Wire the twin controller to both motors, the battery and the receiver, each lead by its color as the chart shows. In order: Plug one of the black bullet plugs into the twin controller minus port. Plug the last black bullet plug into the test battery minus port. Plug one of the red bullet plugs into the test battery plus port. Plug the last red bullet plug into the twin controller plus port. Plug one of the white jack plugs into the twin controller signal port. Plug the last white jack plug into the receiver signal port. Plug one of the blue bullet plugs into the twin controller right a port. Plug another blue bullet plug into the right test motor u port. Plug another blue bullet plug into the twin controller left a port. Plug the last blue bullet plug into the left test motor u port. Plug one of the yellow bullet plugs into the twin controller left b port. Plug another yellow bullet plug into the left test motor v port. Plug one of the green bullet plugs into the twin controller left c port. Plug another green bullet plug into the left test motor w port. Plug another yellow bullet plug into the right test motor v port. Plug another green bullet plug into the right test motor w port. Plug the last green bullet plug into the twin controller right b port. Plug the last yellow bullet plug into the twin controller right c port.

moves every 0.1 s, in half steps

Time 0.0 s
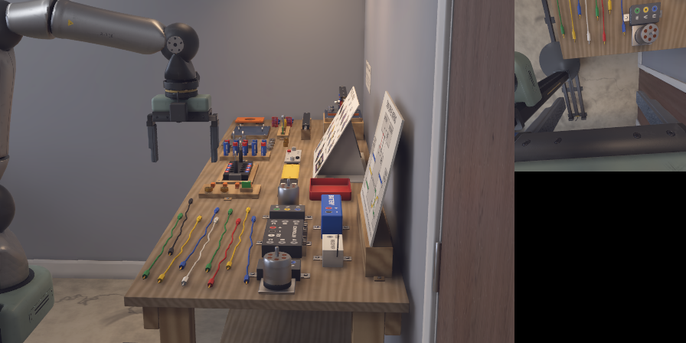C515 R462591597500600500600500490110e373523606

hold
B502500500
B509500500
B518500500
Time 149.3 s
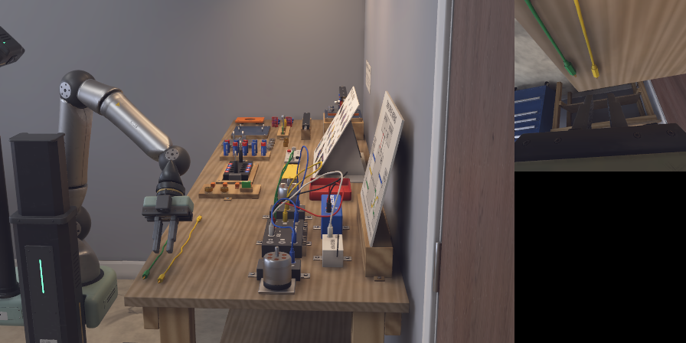C515 R443655632491574433598496483021e382571719

R489542480490490512500
R496530494494494506500
R500514498
hold
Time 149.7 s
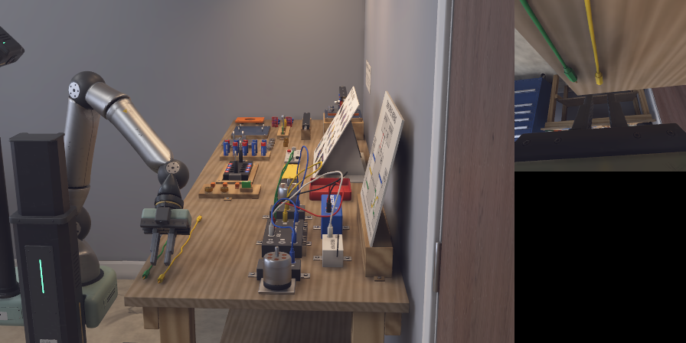C515 R442660630491571430599500486021e388572721

R500500500
hold
R500510502500500500496
R502530502
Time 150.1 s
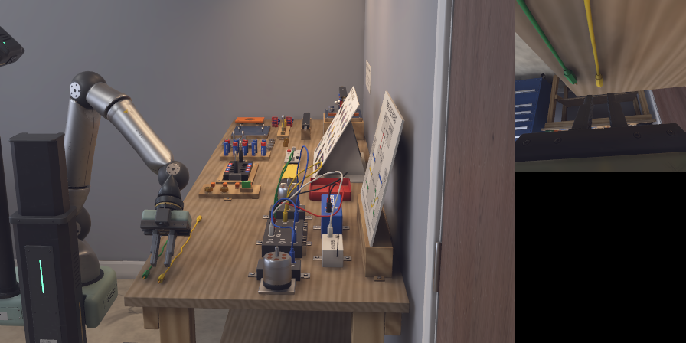C515 R442662630491571430599500486017e388572721

R502538500
R500534500
R500522502
R500510502
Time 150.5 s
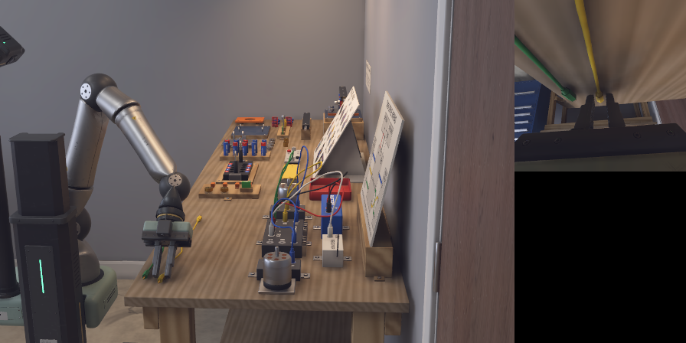C515 R442668631491571430599500486017e395574723

R500502500
hold
R500500500500500500483
hold
hold
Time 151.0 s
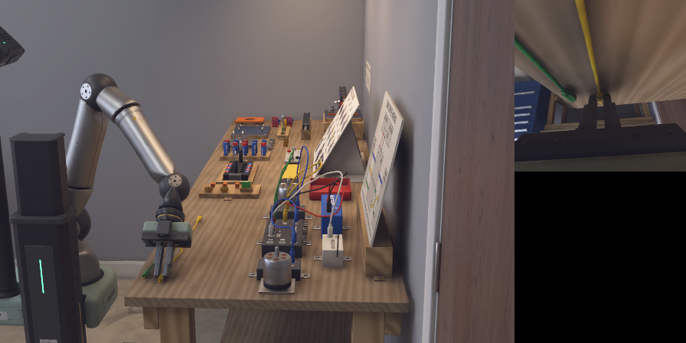C515 R442668631491571430599500486010e395574723

hold
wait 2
R502478500504506494500
R504454500512512486500
R510436500519520477500
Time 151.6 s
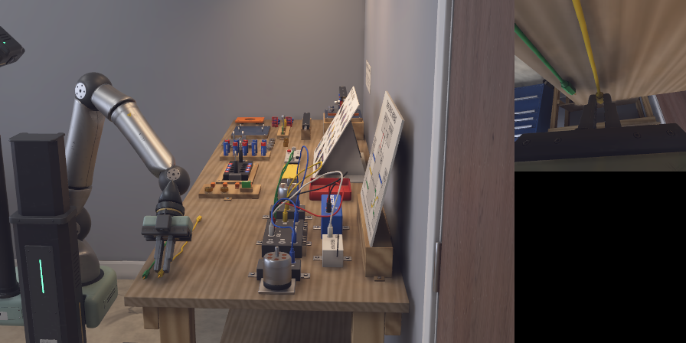C515 R443663631491574433598495482010e390573721

R522428503523528469500
R540432509527532465500
R558444514529532463500
R573464518529532463500
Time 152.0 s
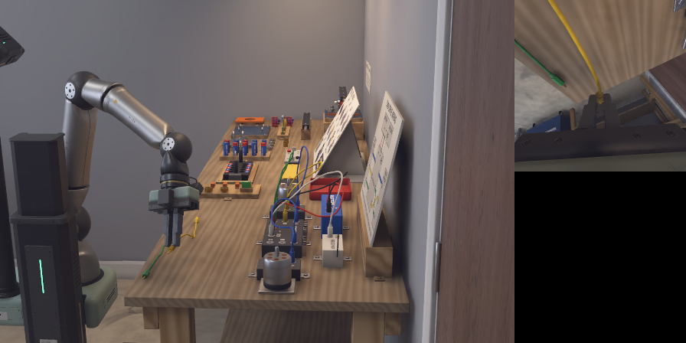C515 R451649633499587451587477457010e387572719

R577478520529532463500
R581488520531532463500
R579492518531532461500
R579496520529532461500
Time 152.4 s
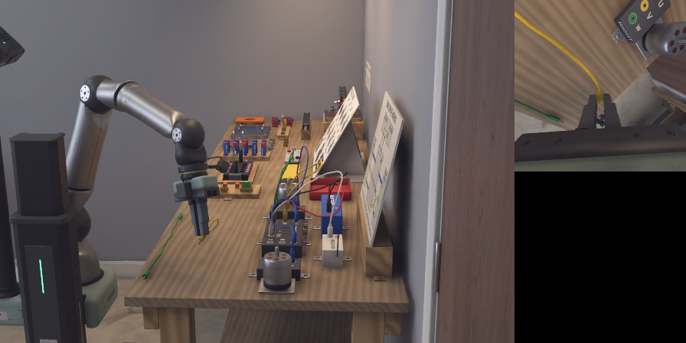C515 R469645637515595471565469431010e397575717

R577496520529534461500
R577496516529534461500
R576498510529532461500
R576504506531532461500
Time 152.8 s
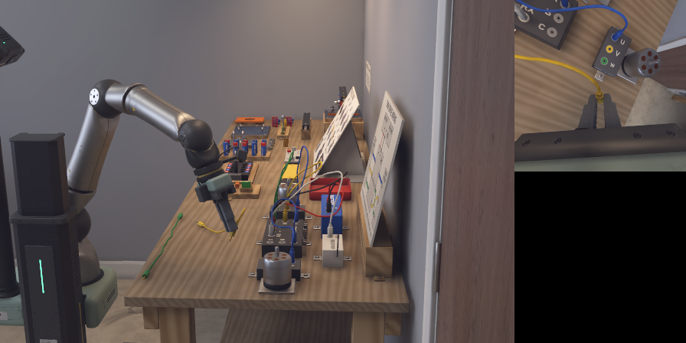C515 R486644641537592485536472411010e403577715

R576508502531534461500
R574514496529534461500
R570520490529532463500
R560528486527530467500
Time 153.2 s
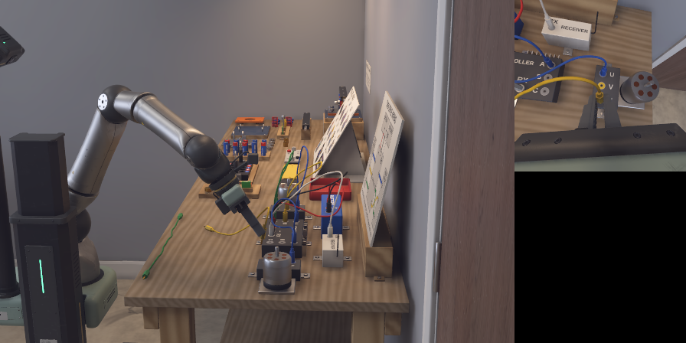C515 R503647640559581494506488401010e410581710

R548532489521526471500
R528534493513518480500
R514532496508510490500
R504520500
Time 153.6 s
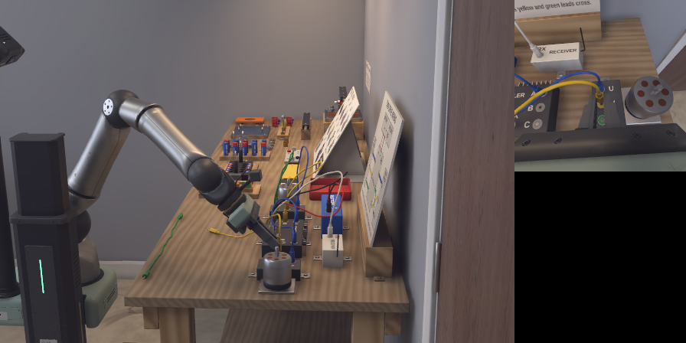C515 R510653638570571494491500400010e413583707

hold
hold
hold
R500506500500500498500
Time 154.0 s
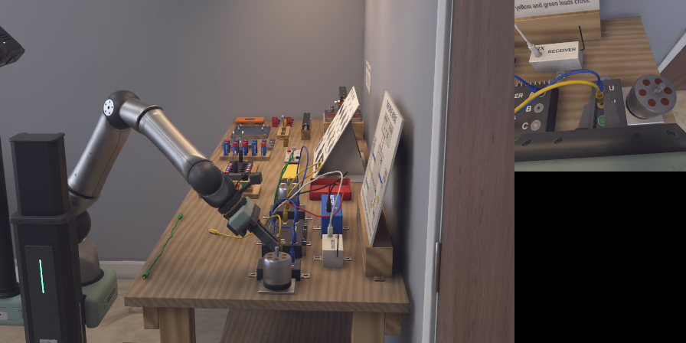C515 R510654638570571494491500400010e413583707

R500512498
R500514498500500498500
R502512502
R500512500
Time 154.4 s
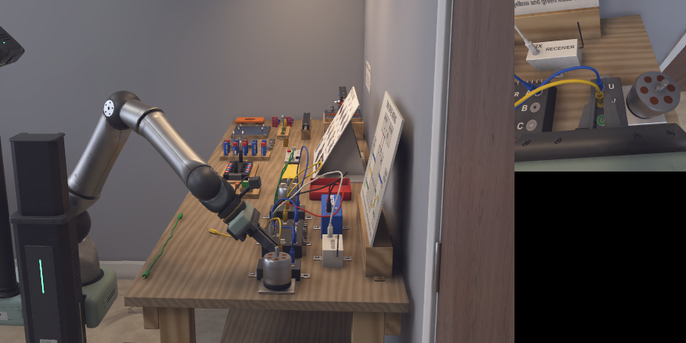C515 R510657638571570494491500400010e413583706

R500514500
R500520500
R500522500500500502500
R500524500500500504500
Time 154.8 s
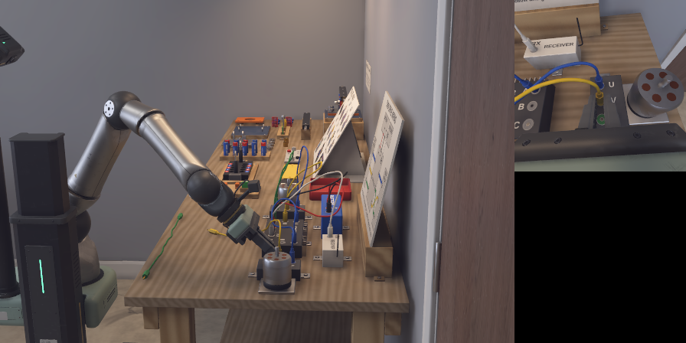C515 R510659638572570493491500400010e414584705

R500528500
R500526500
hold
R500508500500500504500
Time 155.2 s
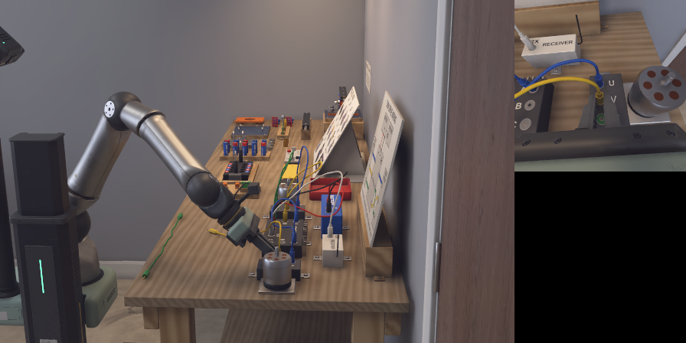C515 R510660638572569493491500400010e414584705

R502498500500500502500
hold
R500496500
hold
